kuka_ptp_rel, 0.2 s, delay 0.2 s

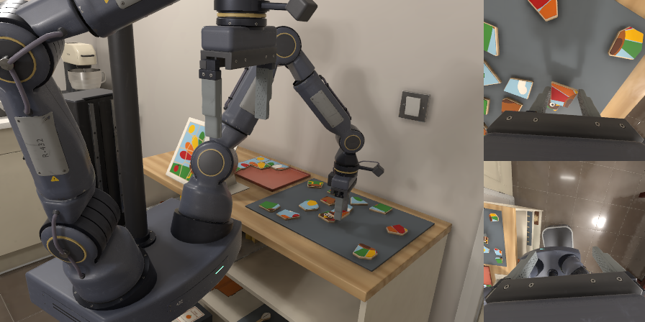R joints -24 11 17 67 -20 115 34, 354 -129 453, 0 0 -100, 0 -100 0, 110. L joints 24 18 -18 110 -15 41 -26, 331 455 52, 0 0 -100, 8 -100 0, 54. Torso joints 534. Base. Camera 644 -571 587, -51 79 -35, 84 55 2

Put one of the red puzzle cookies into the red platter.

R: PTP_REL {A1 0.02, A2 0.07, A3 -0.01, A4 -0.06, A5 -0.01, A6 0.00, A7 -0.04}
L: PTP_REL {A1 4.52, A2 -2.12, A3 -2.57, A4 1.20, A5 2.65, A6 -0.81, A7 -1.35}
L: GRIP(49.2)
